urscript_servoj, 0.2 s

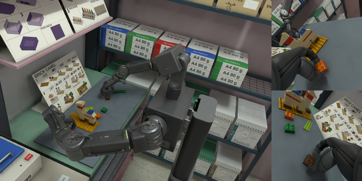R joints 91 70 -110 98 100 -35 -20, 524 -310 59, 0 0 -100, 76 65 0, 44, tips 12 11 104, 20 67 105, 5 68 105, -8 34 55, -18 33 50. L joints 72 31 -83 69 113 -70 -75, 549 101 39, 0 0 -100, 23 97 0, 33, tips 13 -17 104, 20 -62 105, 5 -63 105, -9 -34 55, -18 -32 50. Torso joints 741. Base. Camera -49 920 1024, 24 -80 -56, -92 -38 14
servoj([1.5911, 1.2203, -1.9247, 1.7163, 1.7459, -0.6137, -0.3438]) # right
rq_move(117) # right
set_thumb([0.012, 0.011, 0.104]) # right
set_index([0.020, 0.067, 0.105]) # right
set_middle([0.005, 0.068, 0.105]) # right
set_ring([-0.008, 0.034, 0.055]) # right
set_little([-0.018, 0.033, 0.050]) # right
servoj([1.2623, 0.5483, -1.4431, 1.2026, 1.9667, -1.2197, -1.3091]) # left
rq_move(149) # left
set_thumb([0.013, -0.017, 0.104]) # left
set_index([0.020, -0.062, 0.105]) # left
set_middle([0.005, -0.063, 0.105]) # left
set_ring([-0.009, -0.034, 0.055]) # left
set_little([-0.018, -0.032, 0.050]) # left
set_torso([0.741])
set_base([0.000, 0.000, 0.0000])

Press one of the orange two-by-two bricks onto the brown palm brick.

rq_move(115) # right
set_index([0.020, 0.068, 0.105]) # right
set_little([-0.018, 0.033, 0.049]) # right
servoj([1.2504, 0.5455, -1.4433, 1.1959, 1.9607, -1.2118, -1.3190]) # left
rq_move(182) # left
set_thumb([0.013, -0.019, 0.104]) # left
set_index([0.020, -0.058, 0.105]) # left
set_middle([0.005, -0.060, 0.105]) # left
set_ring([-0.009, -0.033, 0.055]) # left
set_little([-0.018, -0.033, 0.050]) # left
set_base([0.000, 0.000, 0.0001])
